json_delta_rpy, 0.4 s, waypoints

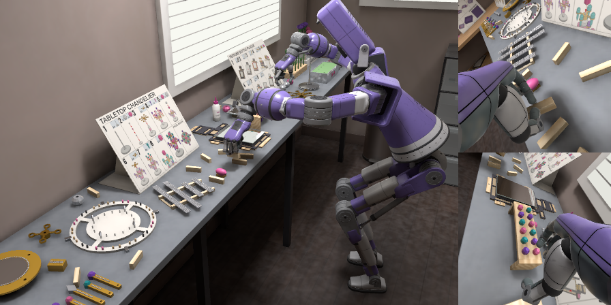R 471 -229 154, 0 0 -100, 70 71 0, 39, tips 15 10 116, 15 84 117, 6 43 74, -10 40 66. L 596 378 56, -1 -3 -100, -46 -89 3, 2, tips 18 -34 106, 19 -57 108, 6 -44 64, -10 -42 58. Base. Camera 256 1870 827, 21 -87 -45, -98 -22 -3

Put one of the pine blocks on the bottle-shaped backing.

{"right": {"position": {"x": 0.0, "y": -0.3, "z": -0.3}, "thumb": {"thumb_x": -0.1, "thumb_y": -0.1, "thumb_z": 0.0}, "index": {"index_x": 0.3, "index_y": -0.4, "index_z": -0.5}, "middle": {"middle_x": 0.0, "middle_y": 0.1, "middle_z": -0.1}, "ring": {"ring_x": 0.0, "ring_y": 0.0, "ring_z": 0.1}}, "left": {"position": {"x": -6.8, "y": -85.2, "z": 21.2}, "rotation": {"roll": -4.4, "pitch": 3.7, "yaw": 7.3}, "grip": 0.00, "thumb": {"thumb_x": 0.8, "thumb_y": -4.2, "thumb_z": -2.0}, "index": {"index_x": 0.7, "index_y": 4.2, "index_z": -2.1}, "middle": {"middle_x": 0.0, "middle_y": 0.0, "middle_z": -0.2}, "ring": {"ring_x": 0.0, "ring_y": 0.8, "ring_z": 0.6}}}
